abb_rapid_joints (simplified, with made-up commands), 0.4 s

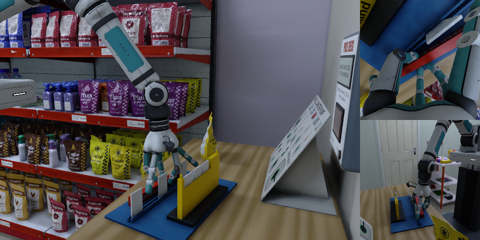R joints -14 54 92 -9 29 -135, 644 125 31, 12 -5 -99, -91 40 -13, 24, tips 0 -20 147, 113 -37 129, 12 17 147, -11 16 147, -112 -37 130. Torso joints 727. Base. Camera 844 -617 380, -20 96 -22, 98 21 0
MoveAbsJ [-13.8,53.8,91.7,-9.2,28.9,-134.6], v10, fine, tool0;
g_MoveTo 24.0;
Set_thumb [0.0,-19.6,146.6];
Set_index [112.6,-36.7,129.4];
Set_middle [12.1,17.1,146.7];
Set_ring [-11.3,15.8,146.6];
Set_little [-112.4,-36.6,129.5];
Set_torso [726.6];
Set_base [0.0,0.0,0.0];

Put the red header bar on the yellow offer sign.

g_MoveTo 5.1;
Set_thumb [0.0,-14.2,145.4];
Set_index [112.6,-36.4,129.3];
Set_middle [8.7,12.4,145.1];
Set_ring [-8.6,11.9,145.2];
Set_little [-111.7,-36.4,129.8];
